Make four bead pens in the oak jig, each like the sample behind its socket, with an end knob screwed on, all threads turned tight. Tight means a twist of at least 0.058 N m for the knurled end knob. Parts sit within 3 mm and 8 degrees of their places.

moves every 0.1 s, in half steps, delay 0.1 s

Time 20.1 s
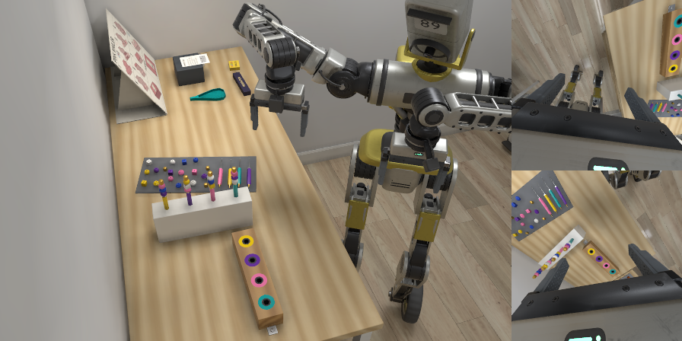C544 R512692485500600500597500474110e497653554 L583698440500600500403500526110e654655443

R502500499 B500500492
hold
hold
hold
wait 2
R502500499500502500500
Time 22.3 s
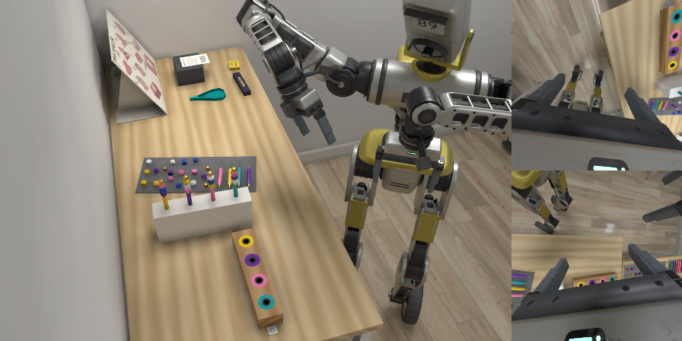C544 R540689472550583474530455416110e499651557 L582698440500600500404500528110e653655442

R546464461520564441500e503498505
R539458458523566436500e503498507
R529454455528566431500
R519454453533566428500
R507454450537568422500
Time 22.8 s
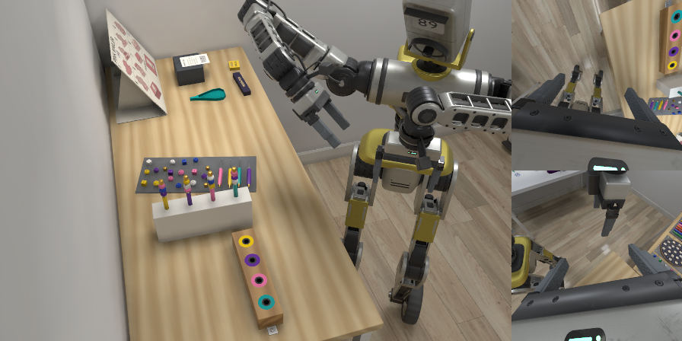C544 R550678461569554452454481413110e500650559 L582698440500600500404500528110e653655442

R493454449539570419500
R479458448541568413500
R465464449542568409500e501504506
R448472449543570405500e502504509
R431476451539574402500
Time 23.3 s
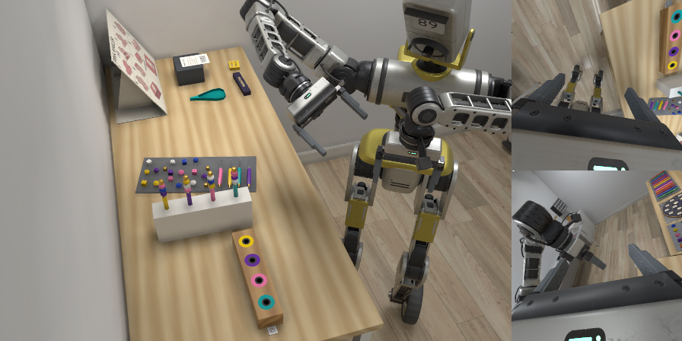C544 R545667447559524423429561465110e501649561 L582698440500600500404500527110e653655442

R417478458529576412500
R415476470514572442500
R419474487503566478500e525474516
R427470504499560514500e533468518
R434474520505556538500e537468519
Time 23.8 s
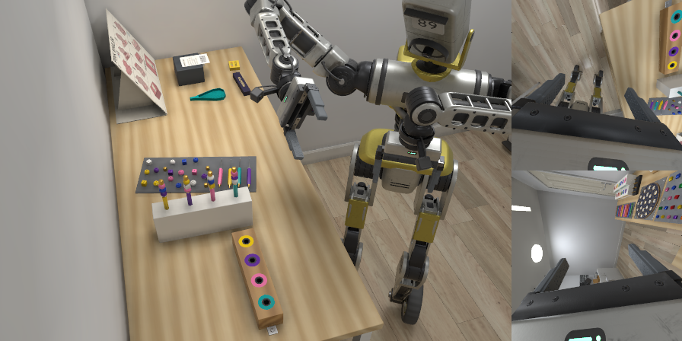C544 R524661439510515402465593511110e507643565 L582698440500600500404500528110e653655442

R437480535513552548500e539470519
R433488550520552546500e540474522
R423496566525556533500e537480525
R400504588523564507500e532492530
R371514614512576474500e520508539
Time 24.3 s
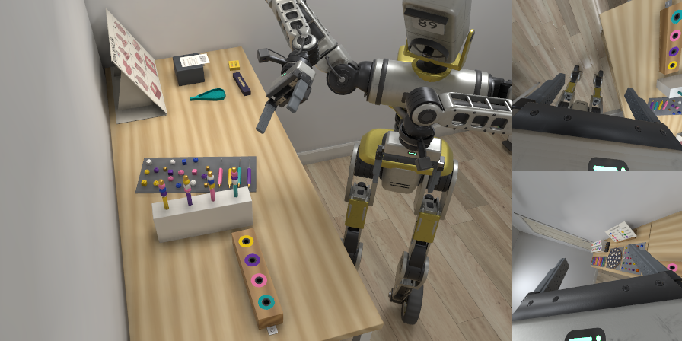C544 R505657453455525415450572548110e517638571 L582698440500600500404500528110e653655442

R351528636493588443500e508526545
R359546646476594425500e500536545
R385564644471592423500e495540540
R415574634472586428500e494542536
R442580626475582431500e493542529
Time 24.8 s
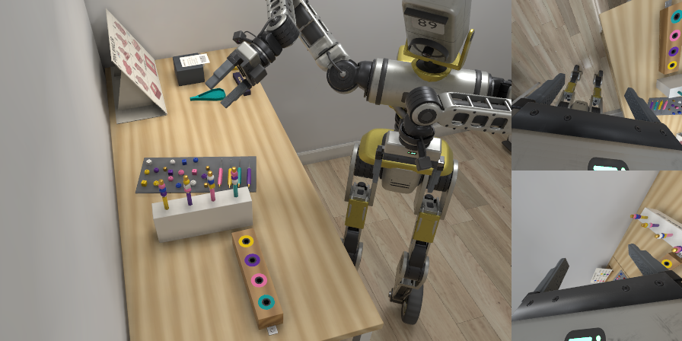C544 R471669489427556460538581544110e518648583 L582698440500600500404500528110e653655442

R463582615478576435500e492540525
R483580601483570441500e491538522
R498576588486564443500e492536519
R509570576490558446500e492536515
R516562565495552452500e491532510
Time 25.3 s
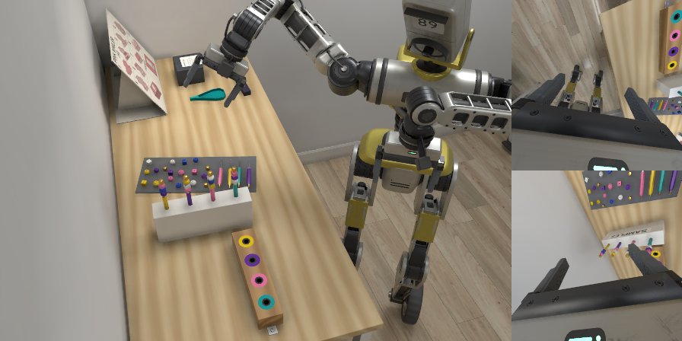C544 R466690517453588488588545489110e516658590 L582698440500600500404500528110e653655442

R522552554497546458500e492530508
R525544545498538463500e494528509
R524536536499532467500e494524507
R522530530502528472500e493520503
R519524523503522476500e494516501
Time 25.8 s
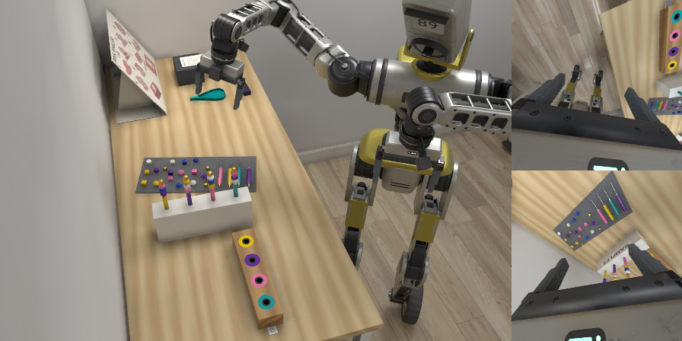C544 R471701529483598497589514457110e515665592 L582698440500600500404500528110e653655442

R516518518503516480500e496512501
R511512513501512486500e498508501
R508508508500508490500e498504500
Re498504500
hold
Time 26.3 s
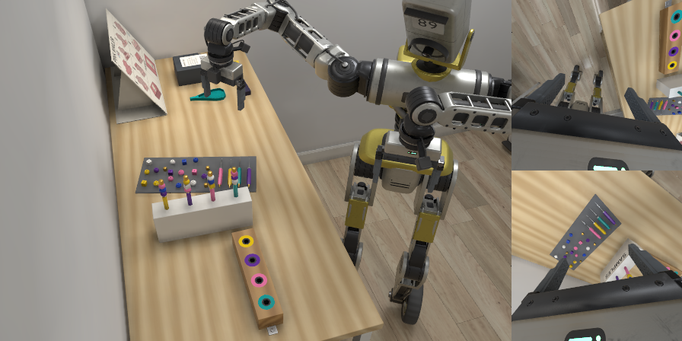C544 R475706534500600500583500444110e514668593 L582698440500600500404500528110e653655442

hold
R500516510500500500460
R499534520500500500460
R500558527500500500460
R501582523500498500460
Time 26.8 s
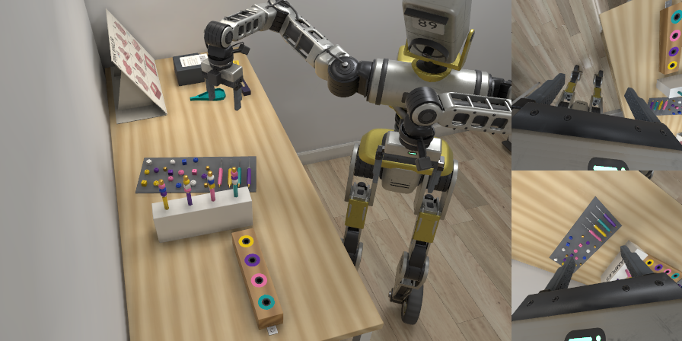C544 R475711537500600500583500444069e517670595 L582698440500600500404500528110e653655442

R498602518493488503462
R499612512483476502500
R501616506474462504500
R500616500470454507500
R499614496467450509500e526566522
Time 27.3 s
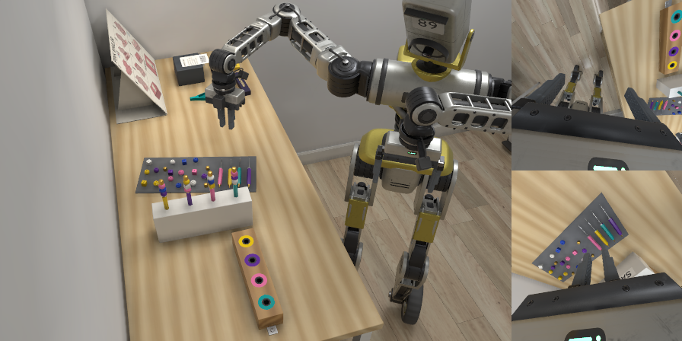C544 R475737540500599489591496459021e522677601 L582698440500600500404500528110e653655442

R499612494469452511500e525574518 Le500500500
R501598494474462513500
R503580495481472510500e506536501
R501556496490486506500e493504496
R499534494e485494492
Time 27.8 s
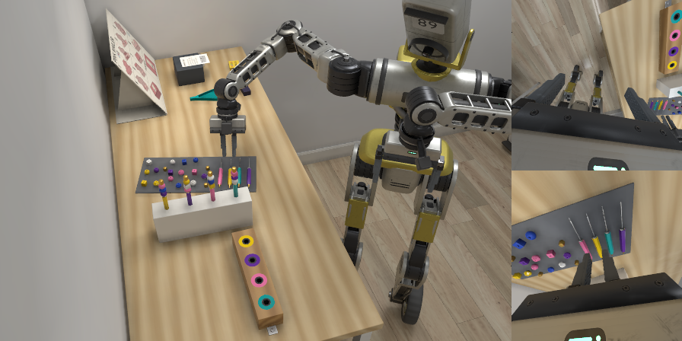C544 R475766538500593463600500499020e526692604 L582698440500600500404500528110e653655442

R501514494
R500502498
R500500500
hold
R500502500500498500500
R499514494
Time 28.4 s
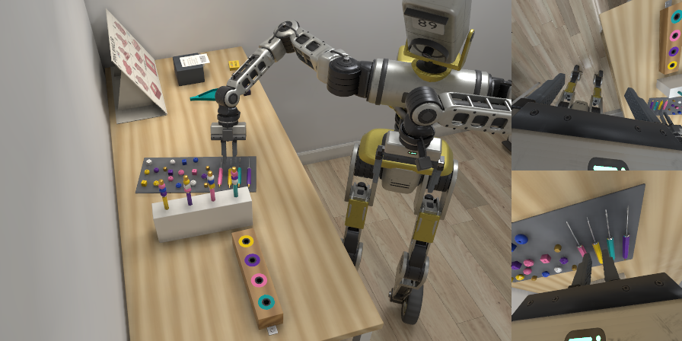C544 R475769537499593463600500499020e525692604 L582698440500600500404500528110e653655442

R501528488500498500500
R499534487
R499530487
R500524490
R501516494
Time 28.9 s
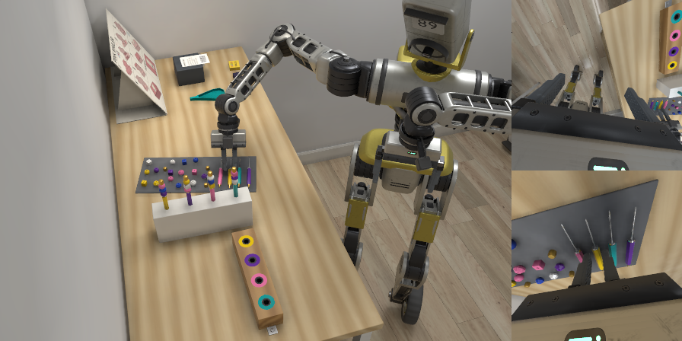C544 R475776535500593462600500501020e522694601 L582698440500600500404500528110e653655442

R500508498
hold
hold
hold
R500500500500500500480
hold
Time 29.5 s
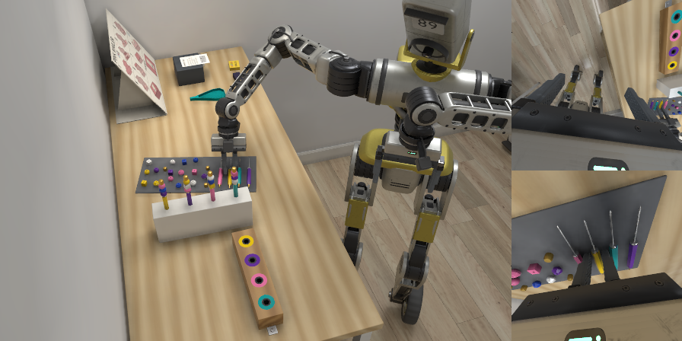C544 R475778534500593463600500501018e521695601 L582698440500600500404500528110e653655442

hold
hold
R500488500
R500468500
R505446495
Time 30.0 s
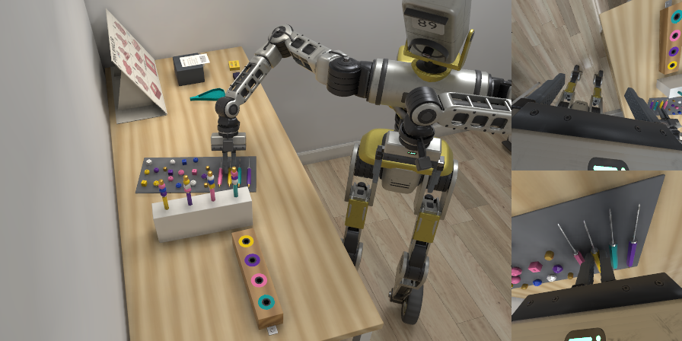C544 R475775534500593463600501501012e521694601 L582698440500600500404500528110e653655442

R517426488e520480513
R528408478
R534398467
R537396455
R539398447e497478497
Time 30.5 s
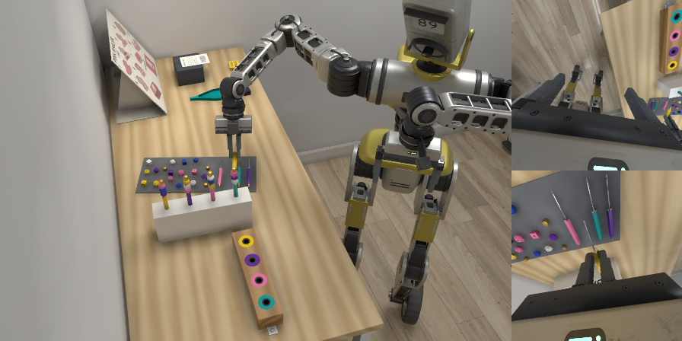C544 R481753528499593463600501501012e525687604 L582698440500600500404500527110e653655442

R541404440e484484490
R545410430e468488480
R547418423
R546424416
R537432410503494507500
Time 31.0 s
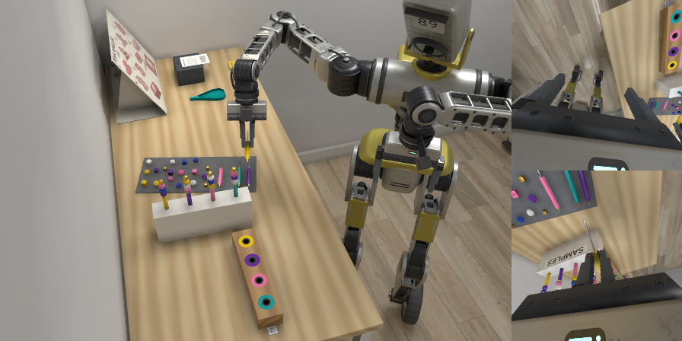C544 R493728510499593463600501500012e519682600 L582698440500600500404500528110e653655442

R525438403508486520500
R508448403513478534500e401502387
R492462410516472545500e408522366
R482474418522468548500
R478484425526468549500
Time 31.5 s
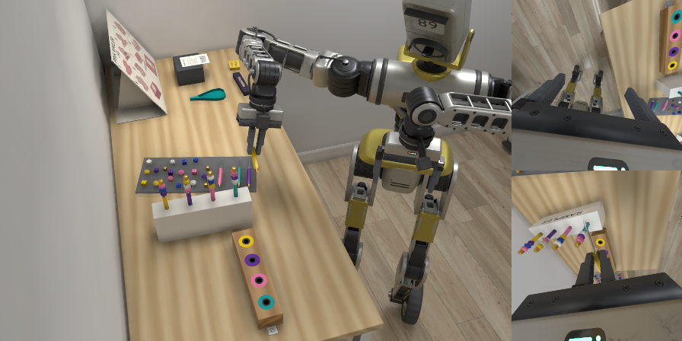C544 R495714483476593473592530524012e491683565 L582698440500600500404500528110e653655442

R479494433530468548500
R479504440534468547500
R481510448534472541500e493514396 Le500500500
R487514460531478534500e500484430 Le500500500
R489512469526482529500e504470449 Le500500500
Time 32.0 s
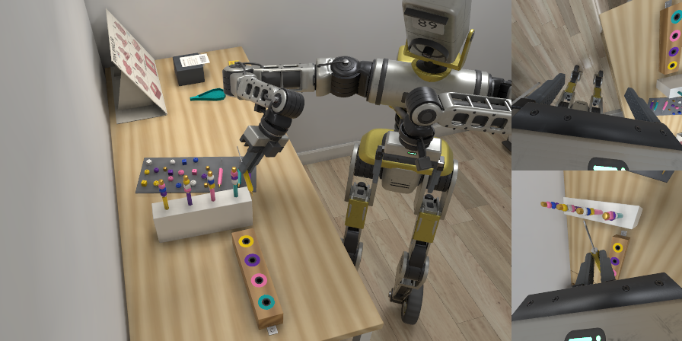C544 R490715468446583490565549558012e486689535 L582698440500600500404500528110e653655442

R491518469529482525500e505470452
R492530465536480529500e510468439
R492542463546478533500e518466422
R494552466552480535500e527468412
R496562472554482533500e534478407
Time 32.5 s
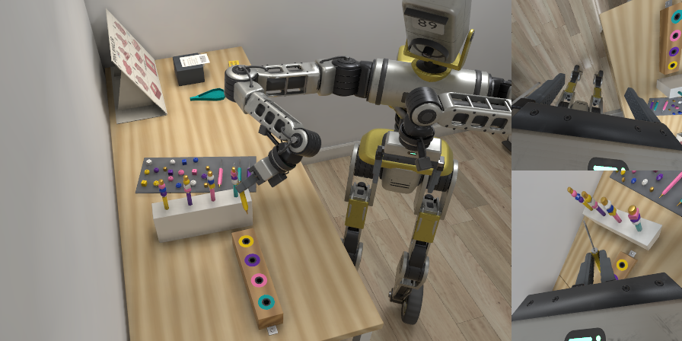C544 R488722460427568504542540582012e488682521 L582698440500600500404500527110e653655442

R501574480554484531500e541498405
R506582485553488527500e546514406
R508580492544492521500e548528417
R511570496534494514500e541530438
R508550500521496507500
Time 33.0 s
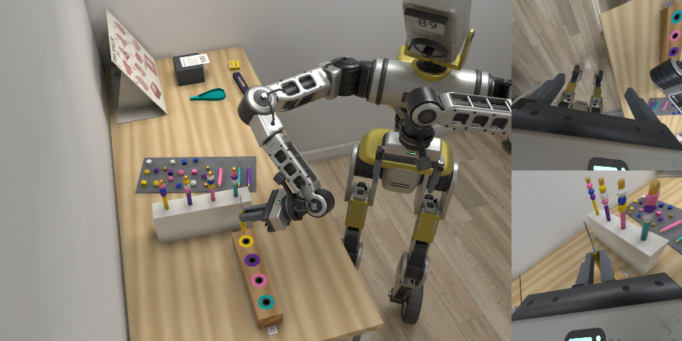C544 R489744455411539521525503597012e502684492 L582698440500600500404500527110e653655442

R504530501
R500514500502500500500
R500504500
hold
hold
R502508500498502500500
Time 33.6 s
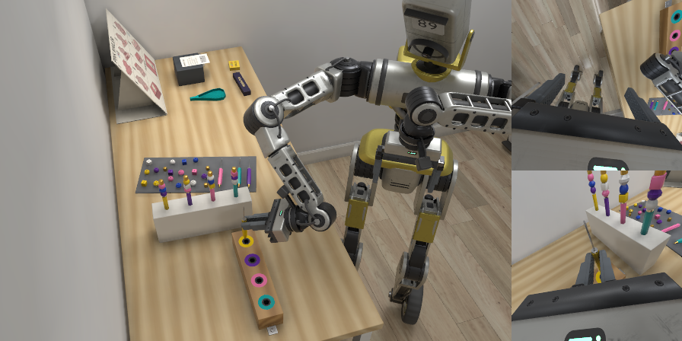C544 R490748455410537522524500597012e503686490 L582698440500600500404500528110e653655442

R504516501
R504522501
R502526500
R500526500
R500522500
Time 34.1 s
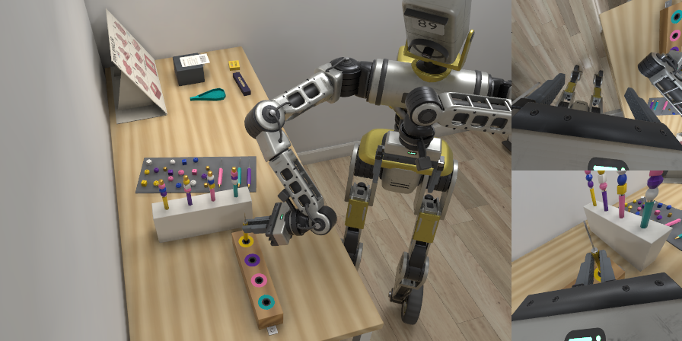C544 R490752455410538523525500597012e504689489 L582698440500600500404500528110e653655442

R500522500
R500520500
R500522500
R500524500
R500518500
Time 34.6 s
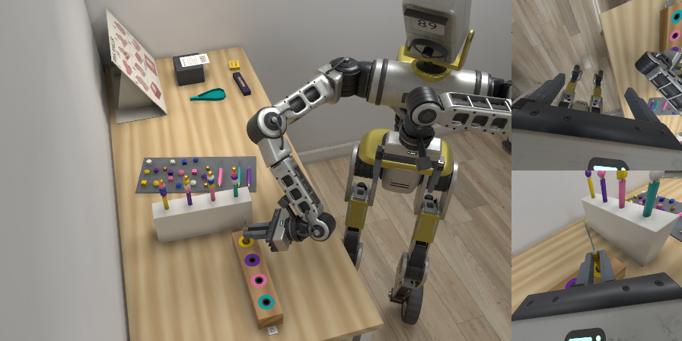C544 R490759455410538523525500597012e506694488 L582698440500600500404500528110e653655442

R500512500
hold
hold
hold
R500500500500500500510
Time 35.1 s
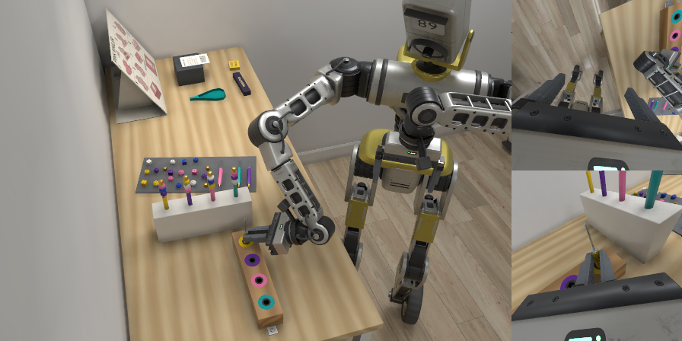C544 R490761455410538523525500597012e506695487 L582698440500600500404500528110e653655442

R500500500500500500508
hold
hold
R509496498
R528488494
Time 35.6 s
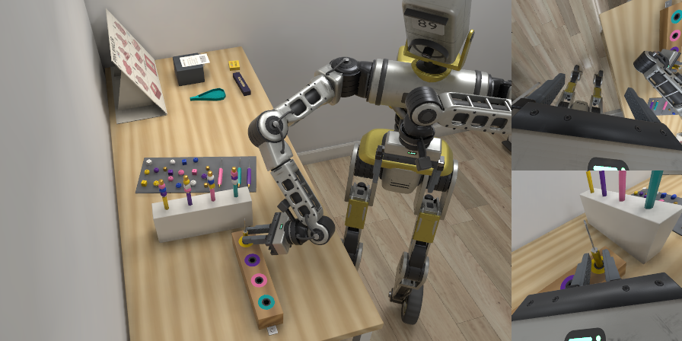C544 R491761455410538523525500597022e506695487 L582698440500600500404500528110e653655442

R534480502491502496500
R524474520476506488500
R509476541462512479500
R502488552451516472500
R504496554448520469500e442482591
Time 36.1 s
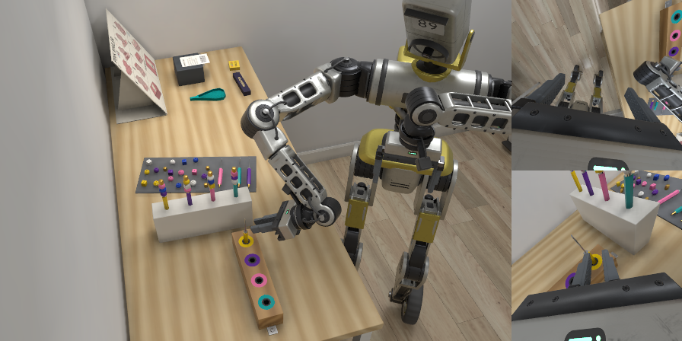C544 R496756462418555517534521592020e497690498 L582698440500600500404500528110e653656442

R509500549448524467500e449488595
R516502545452528466500e457496595
R519504541455530465500e468502595
R524504538457532463500e473502597
R528504537460534462500e483502599
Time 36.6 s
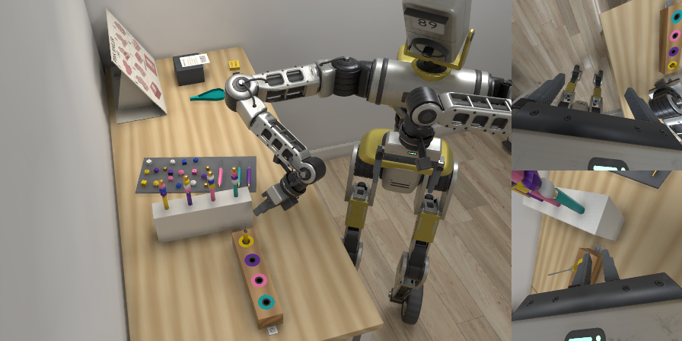C544 R501756474444583503565542563020e487688525 L582698440500600500404500527110e653655442

R532504538462536460500
R534504541467538457500
R535504543471540456500
R536504547474540455500
R532504557477540456500
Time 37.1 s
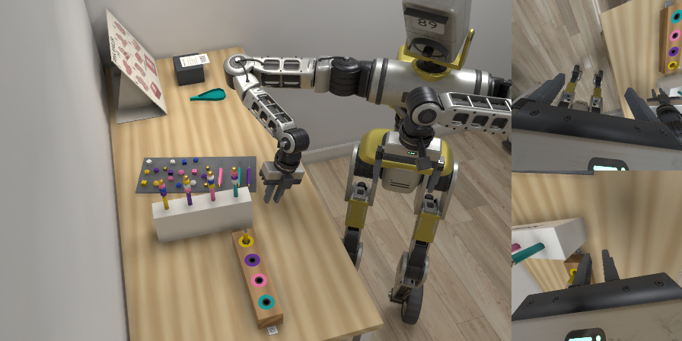C544 R510757485479597489595523522020e488690554 L582698440500600500404500528110e653655442

R523504569482540455500e549512641
R501504582488530464500e570518650
R472506596494514482500e587510639
R451510606e597496623
R442512610500500500500e602492602
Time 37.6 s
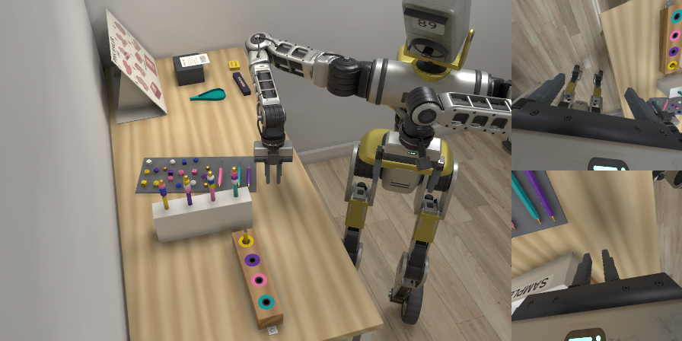C544 R507759509500598481600500500020e508692591 L582698440500600500404500528110e653655442

R442516610
R440520607
R445526594
R456534576e531468517
R468534548e499456498
